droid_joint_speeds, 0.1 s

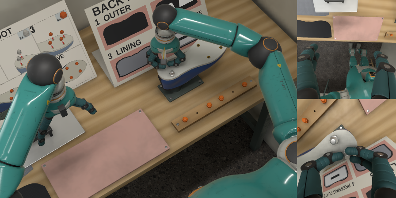R joints 109 51 -62 74 90 -101 -10, 605 -163 138, 0 1 -100, 54 84 0, 8, tips 0 -15 130, 12 5 129, -12 14 132. L joints 137 74 -69 93 -61 116 -32, 455 224 357, 0 0 -100, 0 -100 0, 126, tips 0 75 145, 12 -74 147, -12 -74 147. Torso joints 392. Base. Camera -151 303 1386, 46 -24 -85, -52 -86 -4

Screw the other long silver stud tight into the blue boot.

[0.00, 0.00, 0.00, -0.02, 0.00, 0.00, -0.02, 0.85, 0.000, -0.014, 0.000, 0.000, 0.052, 0.001, 0.000, 0.013, -0.005, 0.00, 0.00, 0.00, 0.00, 0.00, 0.00, -0.01, 0.00, 0.000, 0.000, 0.000, 0.000, 0.000, 0.000, 0.000, 0.000, 0.000, 0.000, 0.000, 0.000, 0.00]
